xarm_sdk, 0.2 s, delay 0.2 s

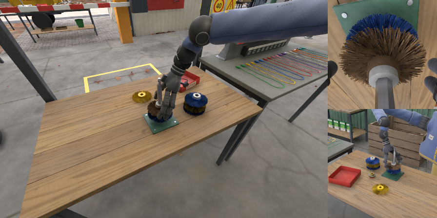R 631 -4 106, -13 43 -89, -98 -20 5, 136, tips 0 -80 177, 15 78 178, -15 78 178. Camera 139 -8 535, 73 -3 -68, -4 -100 0
arm.set_servo_cartesian([630.8, -3.8, 106.3, 176.7, 26.6, -79.9])
arm.set_gripper_position(759)
arm.move_thumb(0.0, -80.1, 176.7)
arm.move_index(15.2, 78.3, 178.3)
arm.move_middle(-15.2, 78.3, 178.0)

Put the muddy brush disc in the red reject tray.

arm.set_servo_cartesian([630.7, -4.0, 106.9, 176.8, 26.6, -80.0])
arm.set_gripper_position(696)
arm.move_thumb(0.0, -74.6, 176.7)
arm.move_index(15.2, 73.2, 178.3)
arm.move_middle(-15.2, 72.3, 178.0)
